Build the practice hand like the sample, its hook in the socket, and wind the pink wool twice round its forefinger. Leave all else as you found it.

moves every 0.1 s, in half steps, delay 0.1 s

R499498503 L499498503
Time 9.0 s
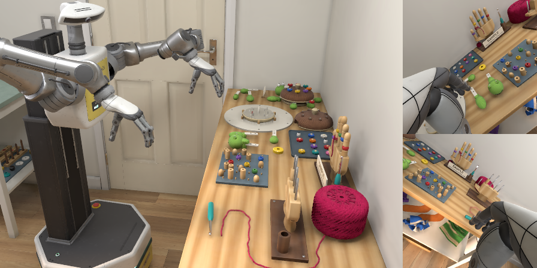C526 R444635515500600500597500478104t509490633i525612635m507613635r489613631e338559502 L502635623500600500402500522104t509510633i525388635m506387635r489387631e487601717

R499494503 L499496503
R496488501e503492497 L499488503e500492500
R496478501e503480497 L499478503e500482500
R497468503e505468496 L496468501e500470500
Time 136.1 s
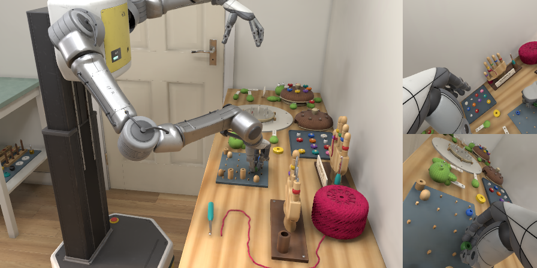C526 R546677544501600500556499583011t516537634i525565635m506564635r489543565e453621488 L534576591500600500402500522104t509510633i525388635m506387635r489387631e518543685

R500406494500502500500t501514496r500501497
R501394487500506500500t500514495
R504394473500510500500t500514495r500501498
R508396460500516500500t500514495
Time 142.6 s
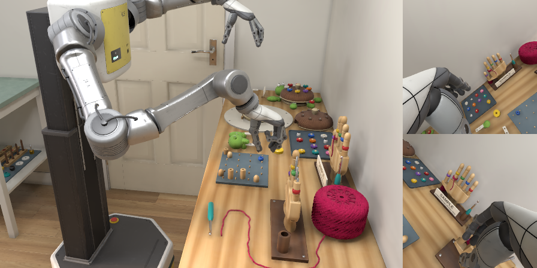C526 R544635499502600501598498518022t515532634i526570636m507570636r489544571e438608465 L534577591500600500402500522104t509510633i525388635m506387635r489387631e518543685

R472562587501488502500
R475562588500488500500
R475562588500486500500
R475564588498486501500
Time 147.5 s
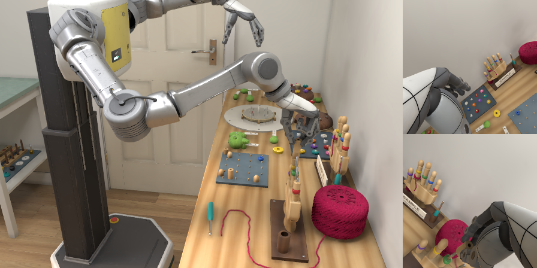C526 R562618477502600500600498502010t516537634i526563635m507564635r489547560e452595465 L534577591500600500402500522104t509510633i525388635m506387635r489387631e518543684

R497502503t500514496
Rt500514496
Rt500514496
Rt500514496
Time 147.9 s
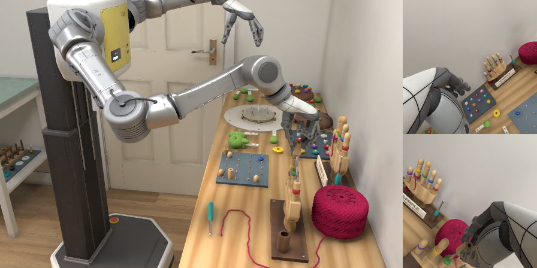C526 R563619477503600500600497502010t516537634i526563635m507564635r489547560e452596466 L533576591500600500402500522104t509510633i525388635m506387635r489387631e518543685

Rt500514496
R499498503t500514496m500494498
Rt500514496
Rt500514495
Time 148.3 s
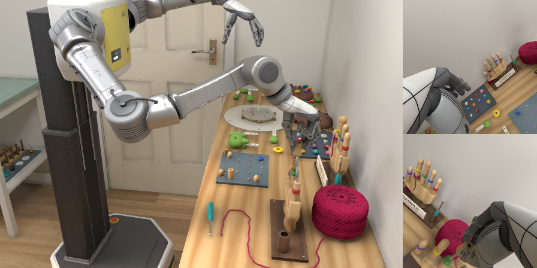C526 R563620477503600500600497502010t516537634i526563635m507564635r489547560e452596466 L534576591500600500402500522104t509510633i525388635m506387635r489387631e518543685

Rt500514495
Rt499514495
Rt499513496m499493497
R497500503t499513496
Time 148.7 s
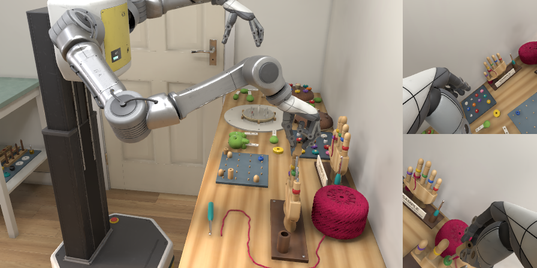C526 R563620477503600500600497502010t516538634i526563635m507564636r489547560e452596466 L534576591500600500402500522104t509510633i525388635m506387635r489387631e518543685

R497502503497502499500t499513496
R496504501t499513495
R498506501498500501500t499513495
R498506501t499513495
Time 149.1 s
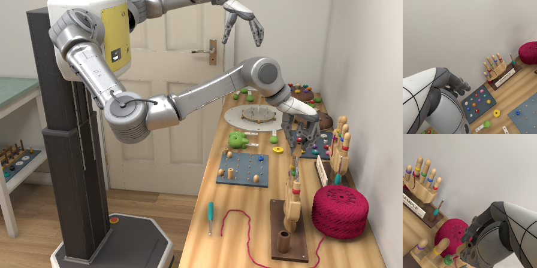C526 R563621477503600499600497501010t516538634i526563635m506564635r489547560e452596466 L534576591500600500402500522104t509510633i525388635m506387635r489387631e518543685

R499504503t499513496
R497504503t499513496
R497504503t499513496
Rt499513496
